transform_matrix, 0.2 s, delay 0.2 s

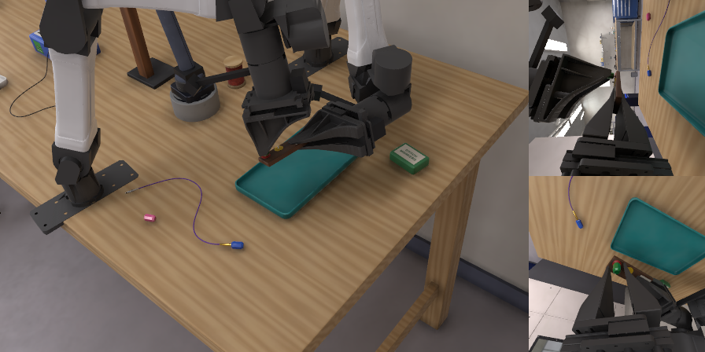R 327 -71 934, 24 0 -97, -65 74 -16, 23. L 341 -14 912, -7 -100 -2, 24 0 -97, 7. Camera 902 -471 1533, -60 41 -69, 64 76 -10
right matrix: -0.721 -0.649 0.243 0.327 -0.668 0.744 0.003 -0.071 -0.183 -0.160 -0.970 0.934; gripper: 0.023
left matrix: -0.969 0.238 -0.067 0.341 0.069 0.000 -0.998 -0.014 -0.238 -0.971 -0.016 0.912; gripper: 0.007

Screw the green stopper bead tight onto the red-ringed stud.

right matrix: 0.047 -0.971 0.236 0.327 -0.999 -0.050 -0.005 -0.070 0.016 -0.235 -0.972 0.933
left matrix: -0.969 0.238 -0.068 0.341 0.070 -0.001 -0.998 -0.014 -0.238 -0.971 -0.016 0.912; gripper: 0.000
